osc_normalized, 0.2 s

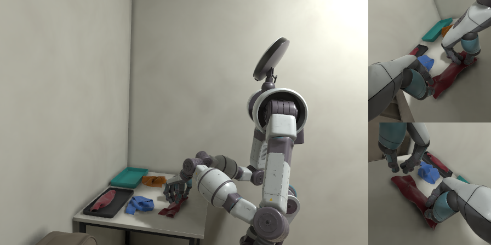R 477 -14 53, 0 0 -100, 98 20 0, 8, tips 21 44 153, 30 72 155, 6 72 155. L 494 141 92, 0 0 -100, -91 40 0, 8, tips 22 -44 153, 30 -72 155, 6 -73 155. Base. Camera 266 1400 704, 16 -98 -14, -98 -17 6

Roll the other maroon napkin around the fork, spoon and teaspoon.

[0.000, 0.000, -0.010, 0.000, 0.000, 0.000, 0.87, 0.000, 0.000, 0.000, 0.000, 0.000, 0.000, 0.000, 0.000, 0.000, 0.000, 0.000, 0.000, 0.000, 0.000, 0.000, 0.87, 0.000, 0.000, 0.000, 0.000, 0.000, 0.000, 0.000, 0.000, 0.000, 0.000, 0.000, 0.000]
